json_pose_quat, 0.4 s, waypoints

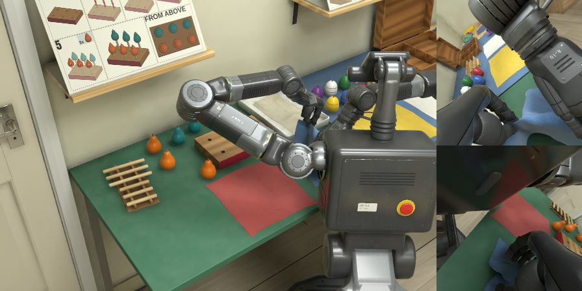R 256 82 49, 0 0 -100, -58 82 0, 45, tips 15 17 124, 21 77 125, 4 77 125, -12 78 122, -27 80 109. L 376 140 107, 0 0 -100, -55 84 0, 0, tips 14 -41 124, 22 -50 125, 7 -50 126, -12 -47 121, -28 -49 110. Base. Camera -971 414 1083, 78 2 -62, 2 -100 0
{"right": {"position": [0.256, 0.082, 0.049], "rotation": [0.003, 0.304, -0.953, 0.001], "gripper": 0.045, "thumb": [0.015, 0.017, 0.124], "index": [0.021, 0.077, 0.125], "middle": [0.004, 0.077, 0.125], "ring": [-0.012, 0.078, 0.122], "little": [-0.027, 0.080, 0.109]}, "left": {"position": [0.376, 0.140, 0.107], "rotation": [0.001, 0.286, -0.958, 0.001], "gripper": 0.000, "thumb": [0.014, -0.041, 0.124], "index": [0.022, -0.050, 0.125], "middle": [0.007, -0.050, 0.126], "ring": [-0.012, -0.047, 0.121], "little": [-0.028, -0.049, 0.110]}, "base": [0.000, 0.000, 0.000]}

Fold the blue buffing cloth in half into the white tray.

{"right": {"position": [0.271, 0.087, 0.050], "rotation": [0.005, 0.268, -0.963, -0.017], "gripper": 0.046}, "left": {"thumb": [0.020, -0.080, 0.102], "index": [0.019, -0.026, 0.114], "middle": [0.005, -0.038, 0.119]}, "base": [0.000, 0.000, -0.001]}
